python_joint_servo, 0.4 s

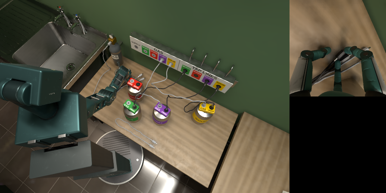R joints 31 31 50 32 -67 69, 557 -252 26, 22 -34 -91, -47 -86 21, 41, tips 0 -29 152, 25 14 153, -25 14 152. Torso joints 728. Base. Camera -214 -284 1293, 40 -6 -91, -19 -98 -2
arm.servo_j([0.535, 0.535, 0.876, 0.558, -1.174, 1.212])
arm.gripper.move(0.041)
arm.move_thumb(0.000, -0.029, 0.152)
arm.move_index(0.025, 0.014, 0.153)
arm.move_middle(-0.025, 0.014, 0.152)
torso.move(0.728)
base.move(0.000, 0.000, 0.000)

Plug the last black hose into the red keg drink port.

arm.servo_j([0.579, 0.508, 0.911, 0.566, -1.203, 1.177])
arm.gripper.move(0.042)
arm.move_index(0.025, 0.015, 0.153)
arm.move_middle(-0.025, 0.015, 0.153)
